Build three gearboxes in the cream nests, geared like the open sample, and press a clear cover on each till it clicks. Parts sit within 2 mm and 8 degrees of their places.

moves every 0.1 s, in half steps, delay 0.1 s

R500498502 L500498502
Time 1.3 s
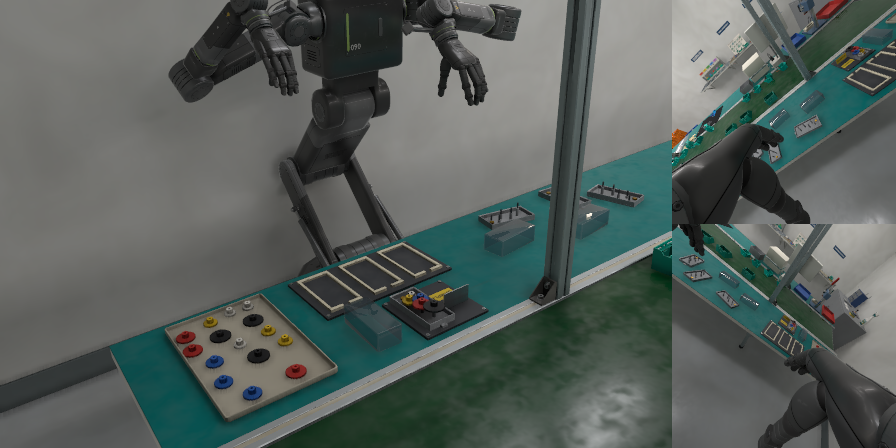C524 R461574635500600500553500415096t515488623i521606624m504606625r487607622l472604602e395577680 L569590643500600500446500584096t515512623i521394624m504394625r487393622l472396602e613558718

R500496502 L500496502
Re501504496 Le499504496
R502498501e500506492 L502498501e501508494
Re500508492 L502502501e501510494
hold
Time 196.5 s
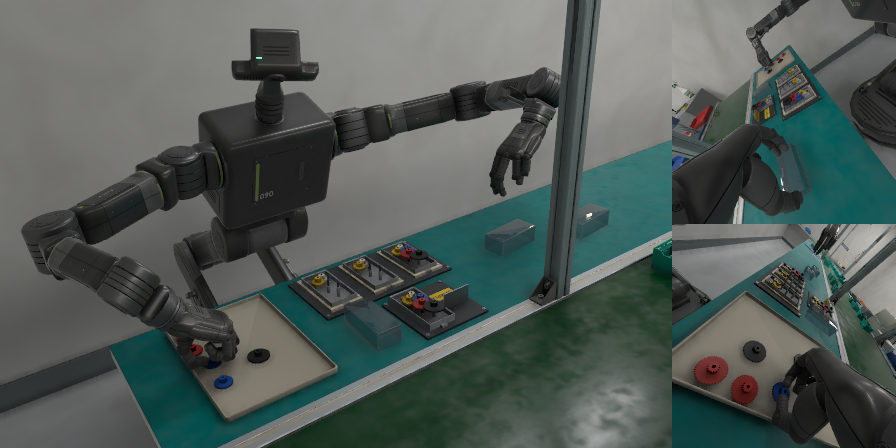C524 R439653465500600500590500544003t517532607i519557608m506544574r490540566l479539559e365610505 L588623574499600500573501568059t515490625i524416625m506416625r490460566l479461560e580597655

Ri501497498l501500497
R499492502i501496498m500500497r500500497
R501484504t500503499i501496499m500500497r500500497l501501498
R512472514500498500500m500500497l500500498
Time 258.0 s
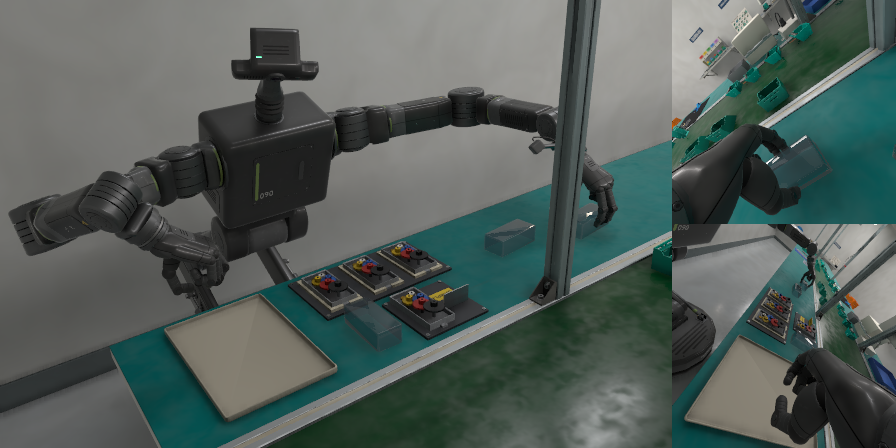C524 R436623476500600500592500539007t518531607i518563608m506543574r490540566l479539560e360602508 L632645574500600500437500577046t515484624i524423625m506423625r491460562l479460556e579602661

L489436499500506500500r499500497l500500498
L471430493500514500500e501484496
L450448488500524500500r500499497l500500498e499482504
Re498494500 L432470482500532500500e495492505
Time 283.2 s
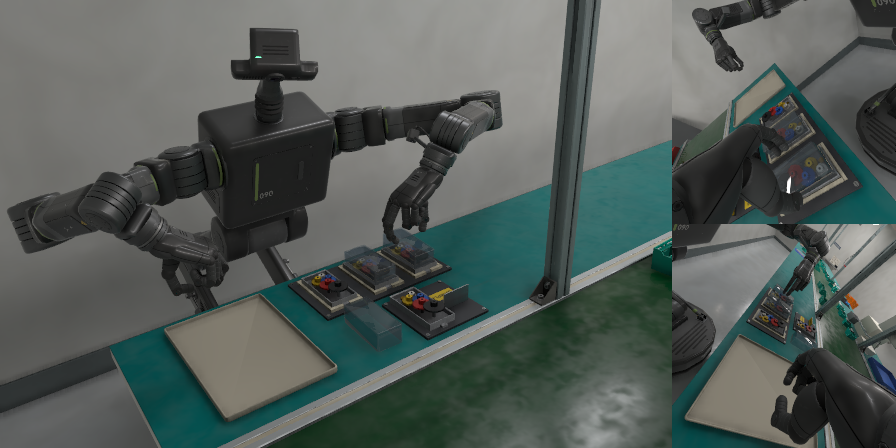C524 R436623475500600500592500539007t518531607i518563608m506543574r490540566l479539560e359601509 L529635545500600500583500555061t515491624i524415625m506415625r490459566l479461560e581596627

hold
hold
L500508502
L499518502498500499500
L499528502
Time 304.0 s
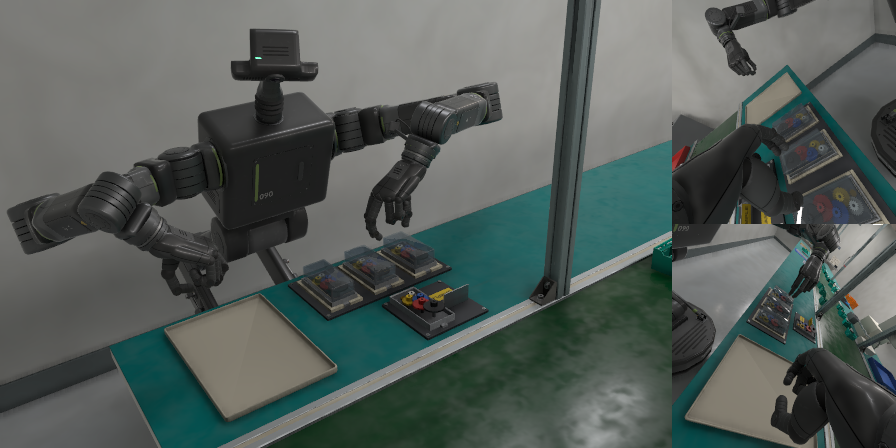C524 R436623475500600500592500539007t518531607i518563608m506543574r490540566l479539560e359601509 L522626536500600499580501560061t515491624i524415625m507415625r490460566l478461559e579589617

L595478551502494500500
L593478551500494500500
L595482553
L595480551502496500500
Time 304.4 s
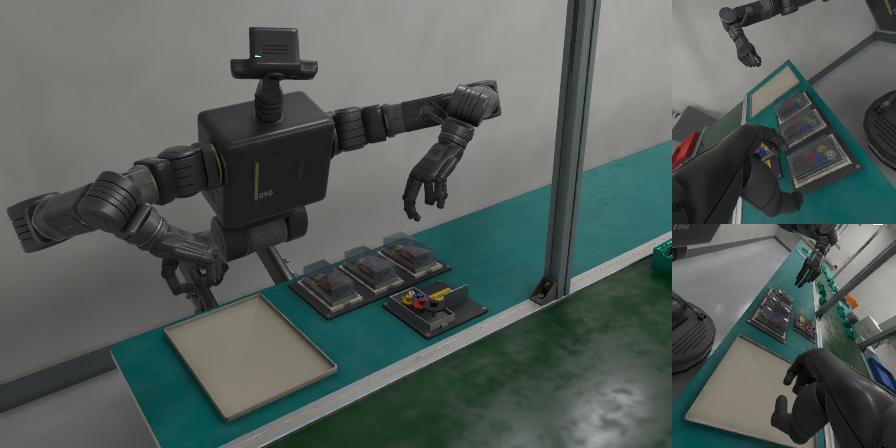C524 R436623475500600500592500539007t518531607i518563608m506543574r490540566l479539560e359601509 L542622547500600499577500564061t515491624i524415625m507415625r490460566l478461559e581592633

L595480551502494500500e500504549
L593478551500494498500e497502548
L591478550500494498500e497506540
L574482542e498504525
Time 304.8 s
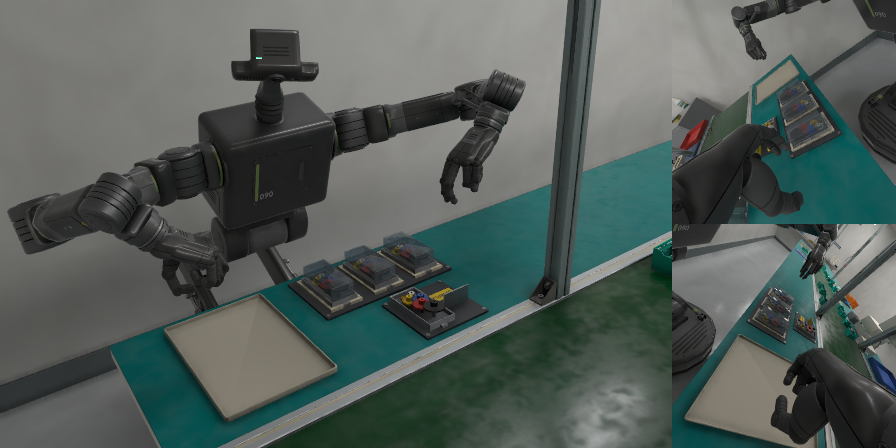C524 R436624475500600500592500539007t518531607i518563608m506543574r490540566l479539560e360602509 L562618558500600499575500566061t515491624i524415625m507415625r490460566l478461559e581594645

L553490530502498500500e499504513
L528492514e499498504
hold
L499498502
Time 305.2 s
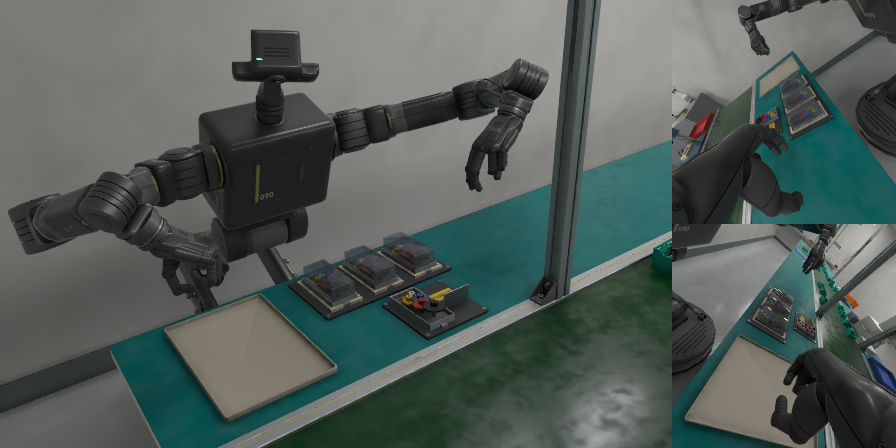C524 R436623475500600500592500539007t518531607i518563608m506543574r490540566l479539560e360602508 L574616565500600500573500568061t515491624i524415625m507415625r490460566l478461559e581594649

hold
hold
hold
L498498500
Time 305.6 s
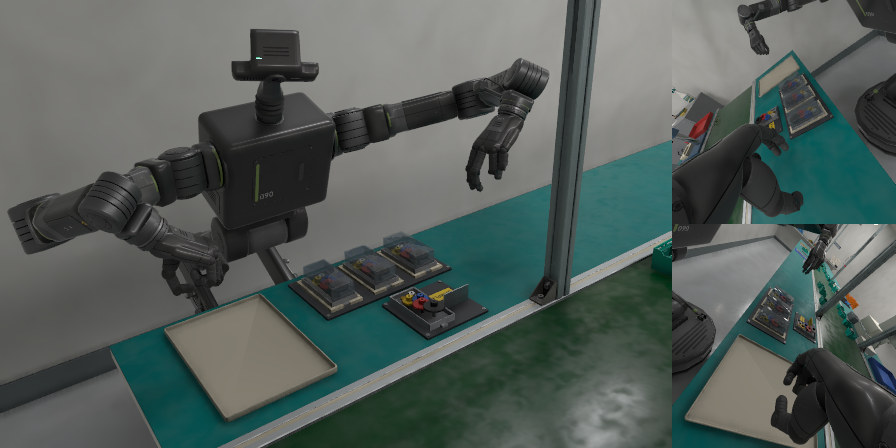C524 R436623475500600500592500539007t518531607i518563608m506543574r490540566l479539560e360602509 L574616565500600500573500568061t515491624i524415625m507415625r490460566l478461559e581594650

hold
L498498500
L498498500
hold
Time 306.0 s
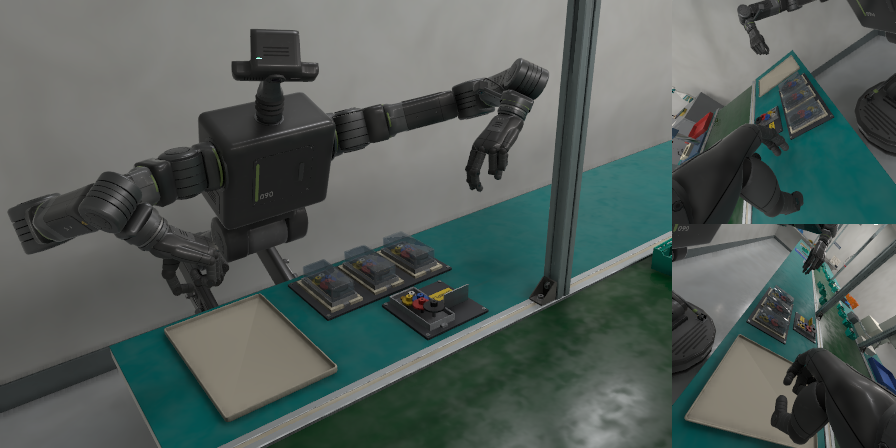C524 R436623475500600500592500539007t518531607i518563608m506543574r490540566l479539560e360602509 L573616565500600500573500568061t515491624i524415625m507415625r490460566l478461559e581594649

hold
hold
hold
hold
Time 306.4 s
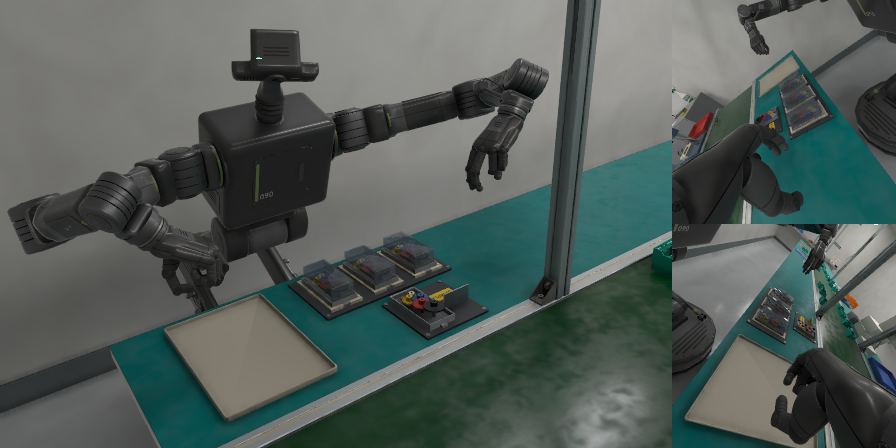C524 R436623475500600500592500539007t518531607i518563608m506543574r490540566l479539560e360602509 L573616565500600500573500568061t515491624i524415625m507415625r490460566l478461559e581594649

done
